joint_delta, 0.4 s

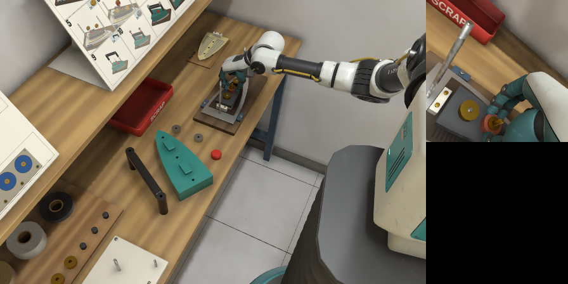R joints 4 40 76 38 -47 3, 447 -526 65, 0 0 -100, 98 -19 0, 20, tips 15 28 124, 24 63 125, 7 63 126, -10 40 59, -21 40 54. Torso joints 457. Base. Camera 246 435 1035, 16 -59 -79, -96 -28 1

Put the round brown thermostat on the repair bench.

R496505512500494509485t502517495i499492497m499491497r500502497l500502497 B500500500
